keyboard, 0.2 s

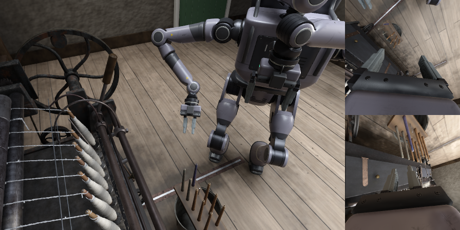R 90 749 685, -9 66 -74, 98 -6 -18, 28. L 283 399 488, 0 100 0, 95 0 -32, 94. Camera 1345, 1 69 73, 100 -2 0

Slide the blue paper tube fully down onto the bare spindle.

R> d9 f21 s14 k8 q1 j1
